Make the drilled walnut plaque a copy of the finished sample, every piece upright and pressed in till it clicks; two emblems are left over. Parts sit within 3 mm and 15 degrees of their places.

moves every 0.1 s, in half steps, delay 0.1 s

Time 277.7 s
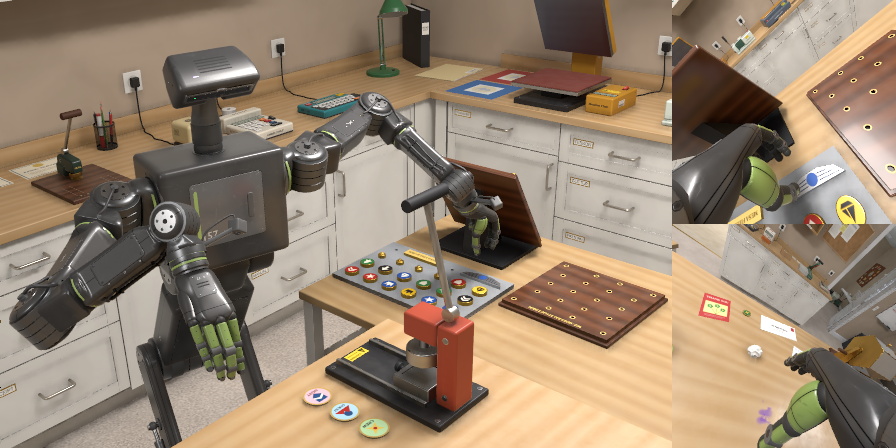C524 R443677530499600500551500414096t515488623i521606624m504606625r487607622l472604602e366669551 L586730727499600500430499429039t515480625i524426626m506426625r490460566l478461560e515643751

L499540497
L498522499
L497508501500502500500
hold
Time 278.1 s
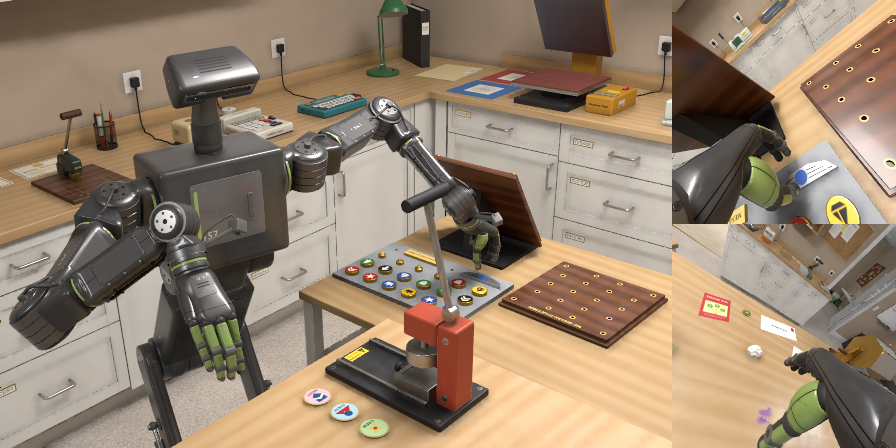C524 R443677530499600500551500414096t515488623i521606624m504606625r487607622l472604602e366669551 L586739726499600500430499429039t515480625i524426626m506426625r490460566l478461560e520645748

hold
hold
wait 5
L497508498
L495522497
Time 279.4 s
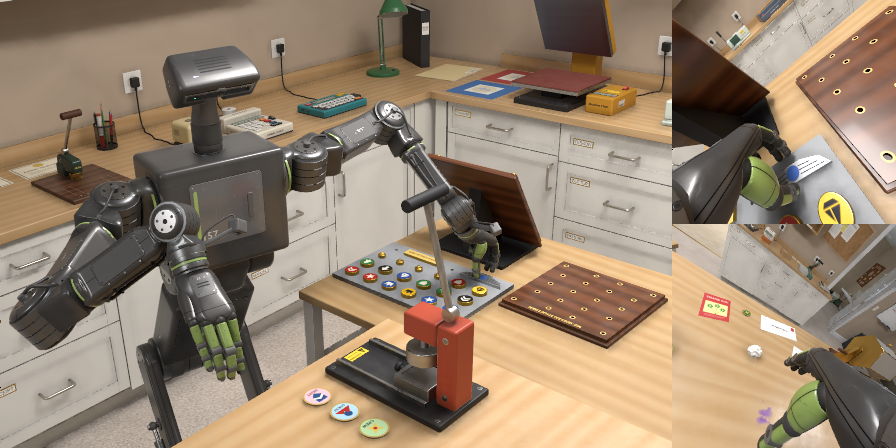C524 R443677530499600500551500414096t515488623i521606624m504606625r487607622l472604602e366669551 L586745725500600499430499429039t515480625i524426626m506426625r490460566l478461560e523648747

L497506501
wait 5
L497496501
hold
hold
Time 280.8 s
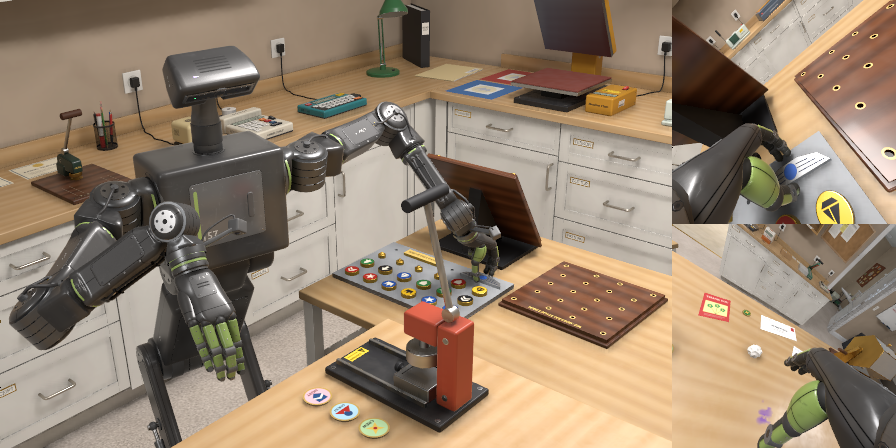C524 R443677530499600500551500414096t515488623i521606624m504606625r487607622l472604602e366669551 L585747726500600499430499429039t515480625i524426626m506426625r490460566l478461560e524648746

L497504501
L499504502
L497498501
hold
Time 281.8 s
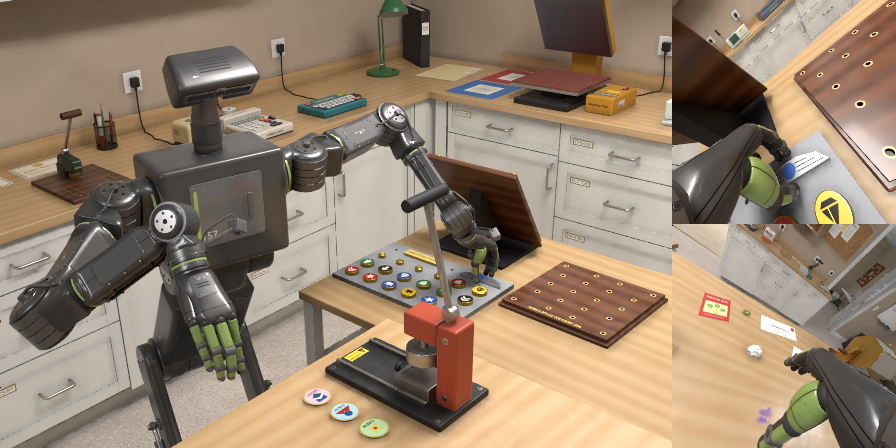C524 R443677530499600500551500414096t515488623i521606624m504606625r487607622l472604602e366669551 L585748726500600499430499429038t515480625i524427625m506426625r490460566l478461560e524648745

hold
hold
Lt500487500i500512500m500511501
hold
L498502499t500488500i500512500m500512500
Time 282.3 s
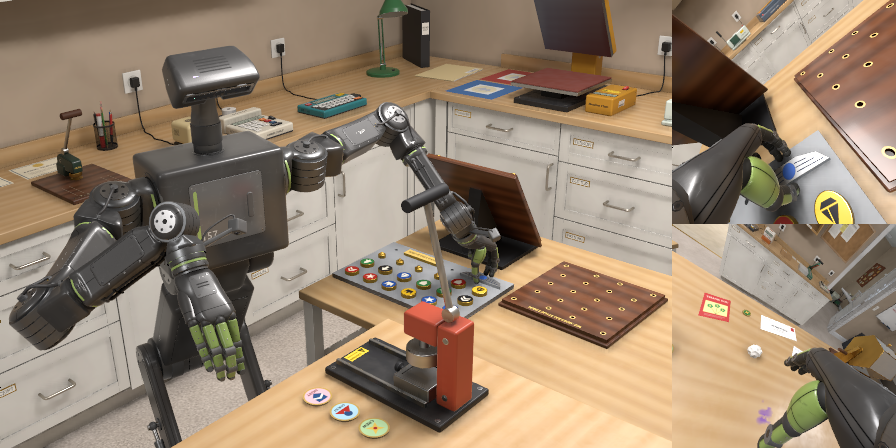C524 R443677530499600500551500414096t515488623i521606624m504606625r487607622l472604602e366669551 L586748726500600500430500429035t515478625i524428626m506428625r490460566l478461560e525648745

L499502502t501496498i499499499m500498499
Lt501491497i499501498m500500498r500500497l501500498
Lt502486495i499503497m500502497
Lt502487496r500500497l501500497
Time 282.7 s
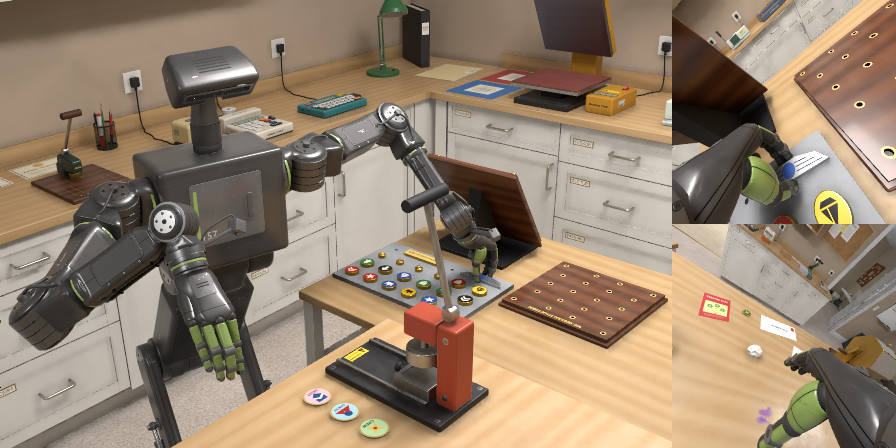C524 R443677530499600500551500414096t515488623i521606624m504606625r487607622l472604602e366669551 L585748725500600500430500429026t514475625i524434625m506433625r490460565l479461559e525648745

Lt502486497i499507499m500505499r500500497
Lr500500497l501500497
L499498502t501487497r500500497
L499488502r500500497l500500498
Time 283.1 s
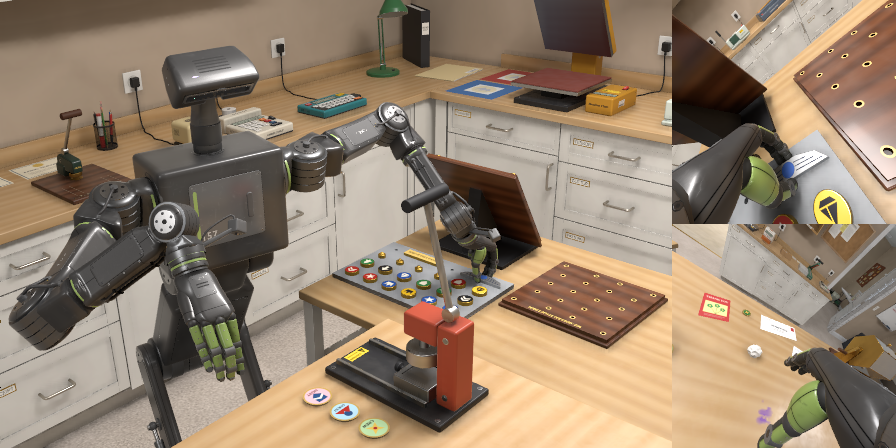C524 R443677530499600500551500414096t515488623i521606624m504606625r487607622l472604602e366669551 L585748725500600500430500429024t515474624i524434625m507434625r490460561l479461556e525648745

L499476502m499505498l500500498
L500460500r500499497l500500498
L503450495
L521450471500502500500
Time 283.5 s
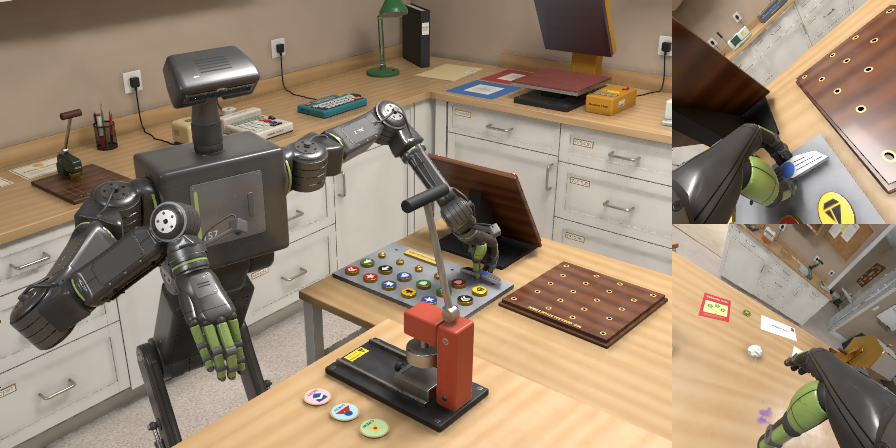C524 R443677530499600500551500414096t515488623i521606624m504606625r487607622l472604602e366669551 L586744726500600500430500429024t514473624i523434626m506434625r491460558l479461553e522647747

L543452444r499499499l500499499
L564466419500502500500
L577480403500502500500
L584488396500504500500r500498499l500499499
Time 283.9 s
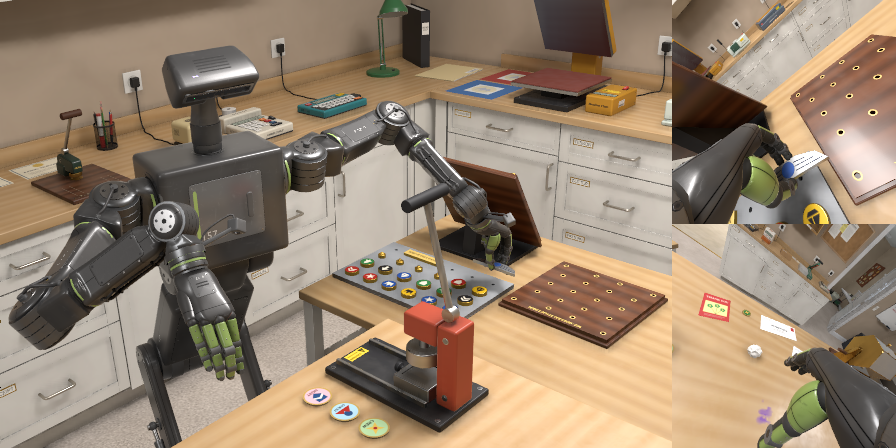C524 R443677530499600500551500414096t515488623i521606624m504606625r487607622l472604602e366669551 L595735715500600500429500430024t514473624i523434626m506434625r490459557l479460552e528648743

L584492396
L579496400500502500500
L572498408500502500500
L558502425
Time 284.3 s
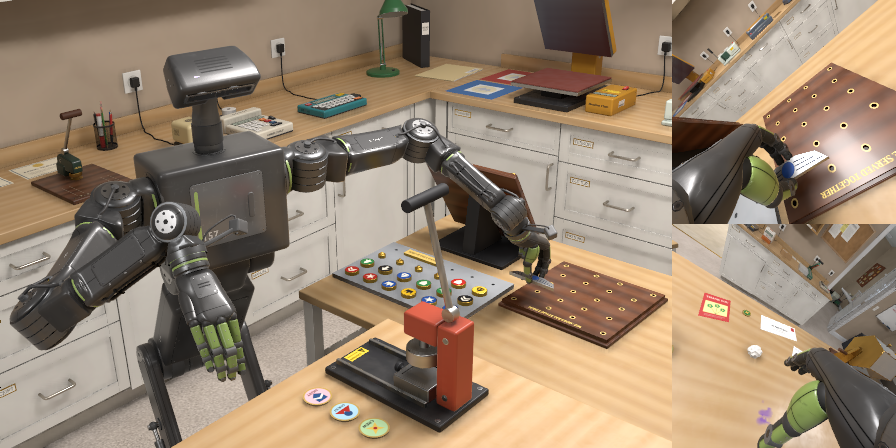C524 R443677530499600500551500414096t515488623i521606624m504606625r487607622l472604602e366669551 L614734692499600500428499431024t514473624i523434626m506434625r490457556l478459551e543654723

L544504442499502497500
L527506467e519508449
L512508486
L502504497
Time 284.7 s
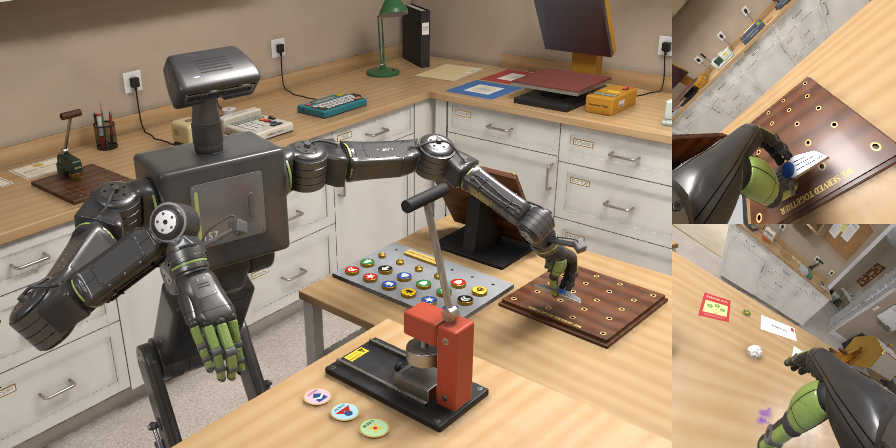C524 R443677530499600500551500414096t515488623i521606624m504606625r487607622l472604602e366669551 L624736679499600500427499432024t514473624i523434626m506434625r490457556l478459551e550658707

hold
hold
hold
hold
hold
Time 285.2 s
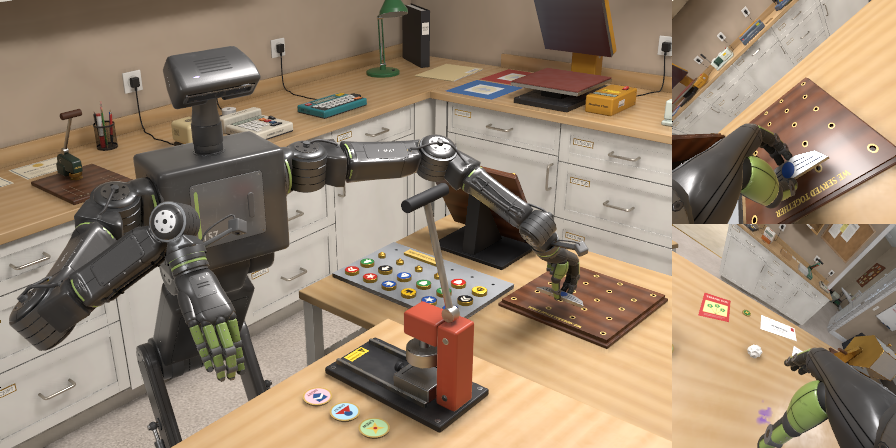C524 R443677530499600500551500414096t515488623i521606624m504606625r487607622l472604602e366669551 L625737678500600500427500432024t514473624i523434626m506434625r490457556l478459551e550658706

hold
L495510497
L494522494
L494526494
L497524498
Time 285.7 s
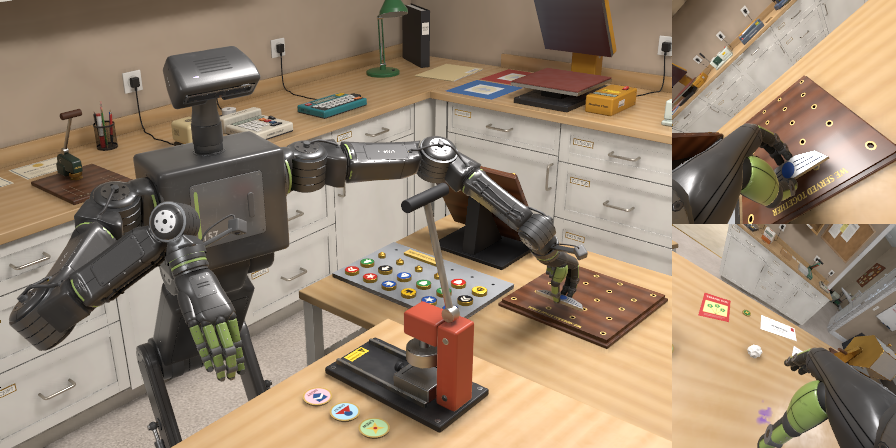C524 R443677530499600500551500414096t515488623i521606624m504606625r487607622l472604602e366669551 L624739678500600499427500432024t514473624i523434626m506434625r490457556l478459551e550659705

L497520501
L497514501
L497508501
L497506501
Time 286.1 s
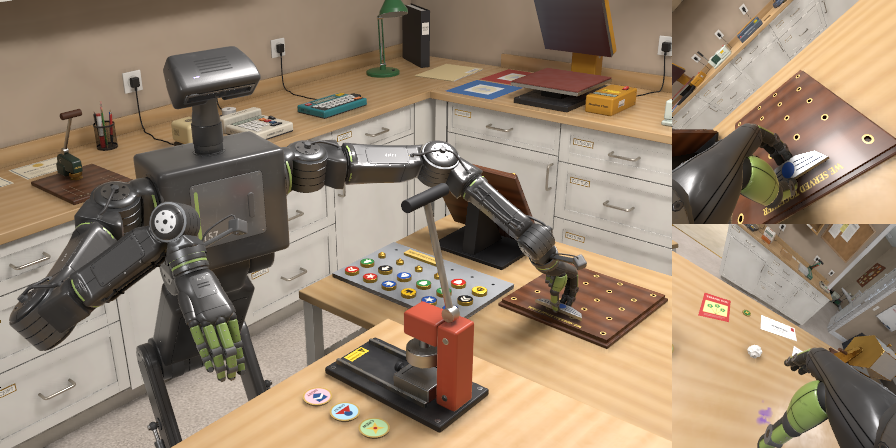C524 R443677530499600500551500414096t515488623i521606624m504606625r487607622l472604602e366669551 L624745677500600500427500432024t514473624i523434626m506434625r490457556l478459551e551661703

hold
hold
hold
hold
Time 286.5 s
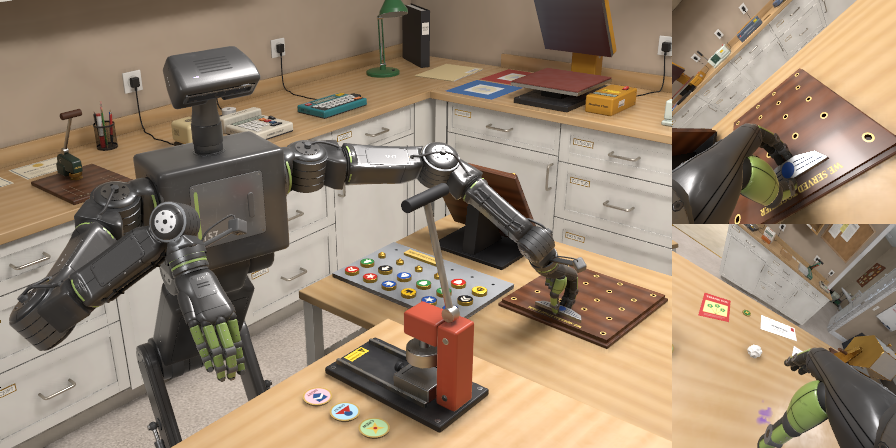C524 R443677530499600500551500414096t515488623i521606624m504606625r487607622l472604602e366669551 L624746677500600500427500432024t514473624i523434626m506434625r490457556l478459551e551662702

Lt500487497l500499500
hold
L495496497t501484496i499509497m500506498
L489496491m500507498
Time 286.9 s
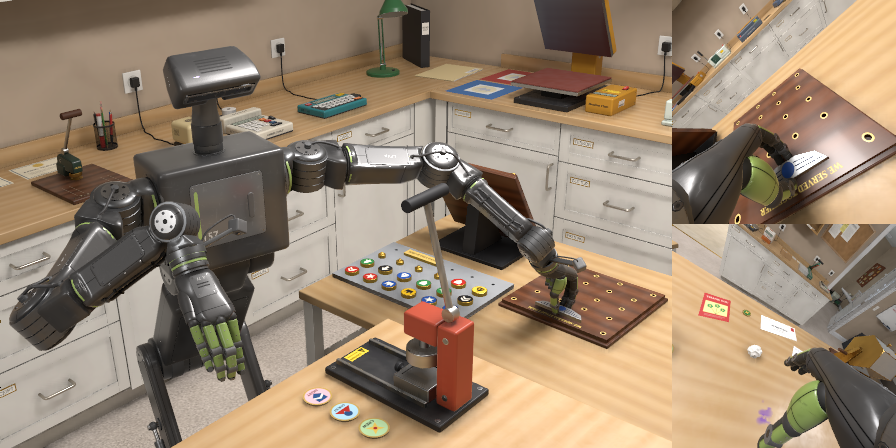C524 R443677530499600500551500414096t515488623i521606624m504606625r487607622l472604602e366669551 L624746677500600500427500432024t514473624i523434626m506434625r490457556l478458551e551662702

L479496484500500500500t501484496i499510497
L471496474m500508497
L462496465
L456496459
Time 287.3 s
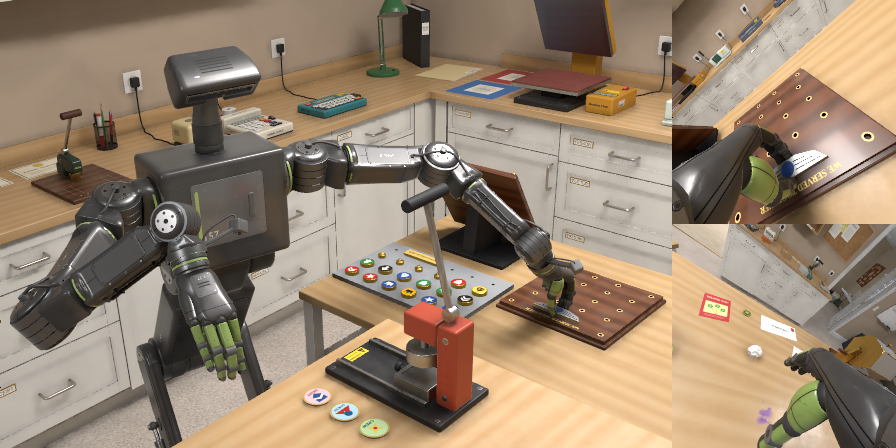C524 R444677530499600500551500414096t515488623i521606624m504606625r487607622l472604602e366669551 L621746675500600500427500432024t514472624i524433625m506433625r490457556l478458551e551661703

L454496456
L452496455
L452496455
L452496455
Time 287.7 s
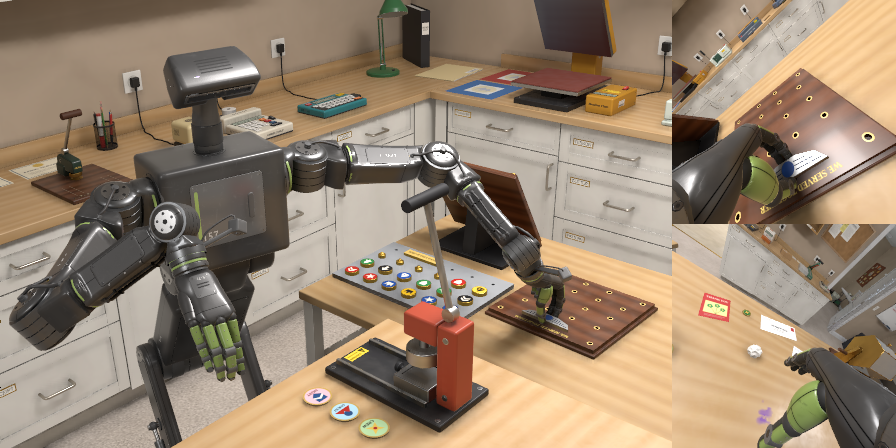C524 R443677530499600500551500414096t515488623i521606624m504606625r487607622l472604602e366669551 L612746666500600500427500432024t514472624i524433625m506433625r490457556l478458551e551661702

L450496454
L450496454e505498480
L451496457e506498473
L453496458501500503500
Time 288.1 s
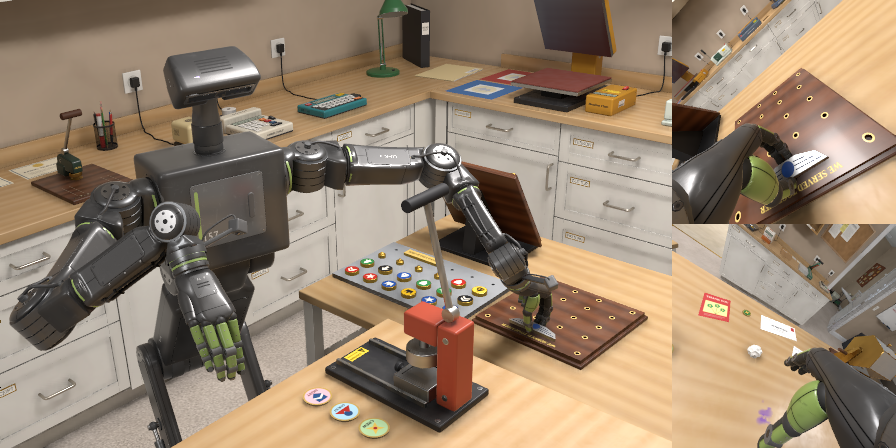C524 R443677530499600500551500414096t515488623i521606624m504606625r487607622l472604602e366669551 L603746656501600500427500432024t514472624i524433625m506433625r490457556l478458551e551661699

L452496455
L452498455
L451496457
L451496457
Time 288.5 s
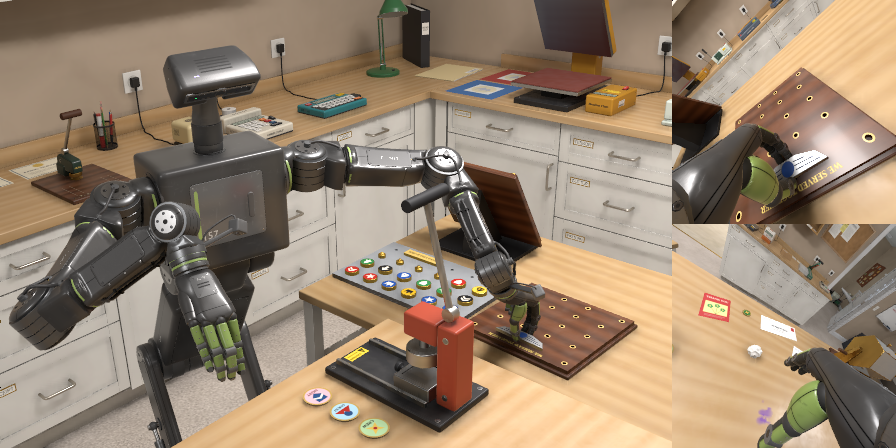C524 R443677530499600500551500414096t515488623i521606624m504606625r487607622l472604602e366669551 L593746647500600500427500432024t514472624i524433625m506433625r490457556l478458551e552662694

L454496458
L460498464
L469498473500500500500
L475496479
